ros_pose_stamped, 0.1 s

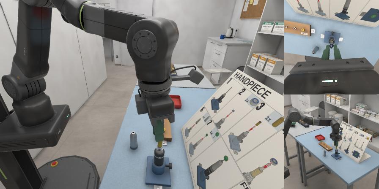R 568 -389 999, 10 1 -99, 1 -100 0, 14. Camera 486 -666 1254, 13 88 -45, 99 -15 0
pose: {position: {x: 0.5680, y: -0.3893, z: 0.9992}, orientation: {x: -0.999, y: -0.006, z: -0.051, w: 0.002}}
gripper: {position: 0.0135}

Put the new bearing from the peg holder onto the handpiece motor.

pose: {position: {x: 0.5684, y: -0.3895, z: 0.9936}, orientation: {x: -0.999, y: -0.006, z: -0.051, w: 0.002}}
gripper: {position: 0.0285}
